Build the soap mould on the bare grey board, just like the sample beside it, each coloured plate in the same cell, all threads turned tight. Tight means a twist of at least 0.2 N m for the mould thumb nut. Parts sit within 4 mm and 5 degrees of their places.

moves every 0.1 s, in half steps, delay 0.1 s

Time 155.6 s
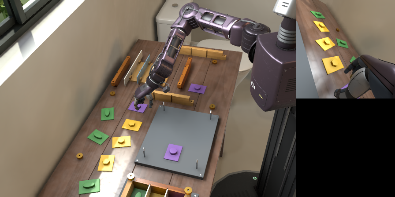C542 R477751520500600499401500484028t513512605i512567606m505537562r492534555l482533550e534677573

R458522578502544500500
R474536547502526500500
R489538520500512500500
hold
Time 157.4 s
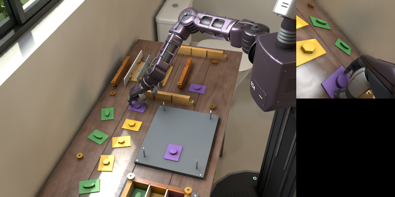C542 R470762533499600500401499511024t513514605i512565606m505537562r492534555l482533550e533682571

Rt500505500i500494500
Rt500504500i500494500
Rt500504500i500494500
Rt500505500i500493500
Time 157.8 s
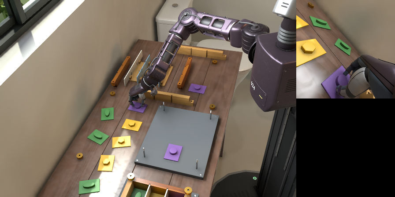C542 R470762533499600500401499511016t513519605i512559606m505537562r492534555l482533550e533682571

Rt500504499i501495499
Rt500508498i501491498m500500498r500500499l500500498
Rt501511497i502489496m500500497r500500497l501500498
hold
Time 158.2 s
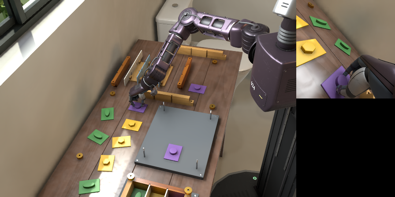C542 R470762533499600500401499511014t512520605i513557606m506537561r492534554l482533549e533682571

Rt501513497i502488497m500500497l501501498
Rr500500498
Rm500500497r500500498l500500498
hold
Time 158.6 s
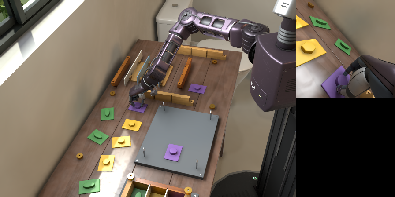C542 R470762533499600500401499511013t513521605i513557606m506537557r492534551l483533546e533682571

Rm500500497r500500498l500500498
R503492497500498500500
R505472495500496500500
R513460482500484500500m500501498r499501498l500501498
R524462463502464500500
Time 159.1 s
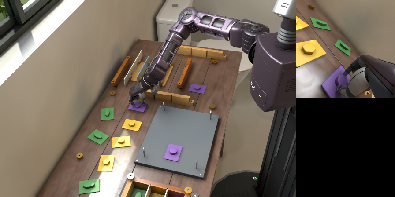C542 R470760533500600500401500510013t513521605i513556606m506537555r492534549l482533545e533681572

R534472447502448500500
R538484439500442500500
R540492440500442500500
R540496440500442500500t502512497i501488497r500501499l500501500e498482500
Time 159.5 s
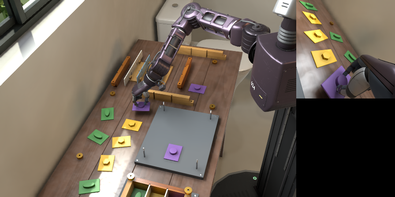C542 R475753524499600501402499480014t513521605i513557606m506538553r491535548l482534543e536678575

R540494440500442500500e495480497
R538494439498442500500e490484491
R538496439500442500500e490490491
R538496439500442500500e486490488
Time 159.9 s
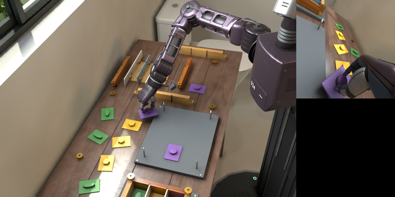C542 R483752512499600500418499443014t513521605i512557606m506538553r491535547l482535543e535676574

R540494440500442500500e485492486
R540494440500442500500e483498484
R540494438500440500500e479496478
R540496438500440500500
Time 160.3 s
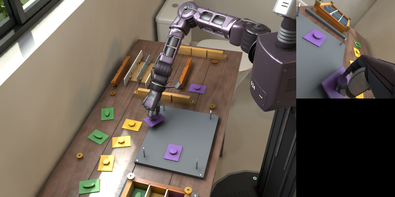C542 R491750499499600500451499413014t514521605i512557606m506538553r491535547l482535543e530675569

R537500443500446500500
R531508450500454500500
R524518463500464500500
R516524477500478500500
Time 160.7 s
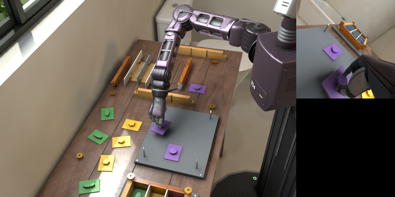C542 R497750490499600500480500402014t514521604i512557606m506538553r491535547l482535543e525675564

R509524490500490500500
R503518495500496500500
R503512497
R502508499t500512497r500501500
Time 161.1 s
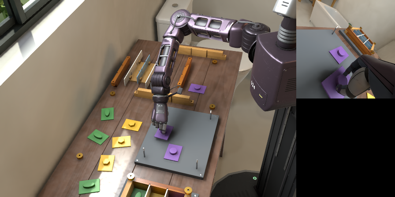C542 R499755487500600500491500400014t514521604i512557606m506538553r491535547l482535543e523678561

hold
hold
hold
R500506500500494500500
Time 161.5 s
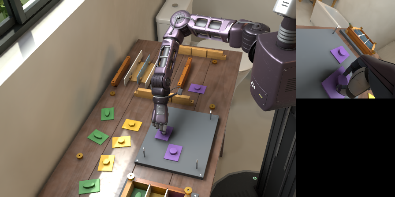C542 R499755487500600500491500400014t513521604i512557606m506538553r492536547l482535543e523679561

R500510502498488500500
R500514500498488500500
R500512500
hold
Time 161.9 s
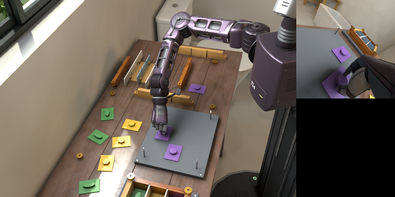C542 R499757487500600499497499400014t513521604i512557606m506538553r492536547l482535543e524681561

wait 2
Rt500506499i501493499
Rt501500500i500499500
Rt500498500i500502500
Rt500496500i500504500
Rt500491500i501510499m500499502r500500501l500500501
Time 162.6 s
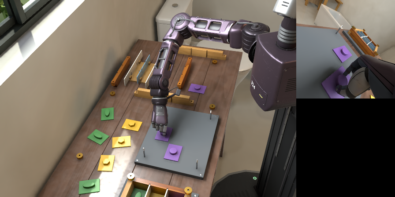C542 R499758487500600499498499400017t513518605i512559606m506538553r492536547l482535543e524682561

Rt499493500i500508499m500499505r500500503l500498504
Rt500496500i500504500m500498506r500499503l500499503
Rm500499506r500498505l501498504
R500488500500502500500t500501500i500499500m500500504r500499503l501499503
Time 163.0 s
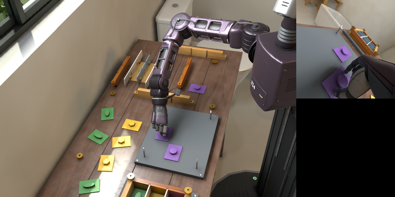C542 R499758487500600499498499400026t513512605i512567606m506536558r492535550l481534546e524682561

R496464501500504500500m500501503r500500503l501499503e503468511
R477456511500516500500r500500502
R451468525500534500500
R429486538500548500500r500500501l500500501
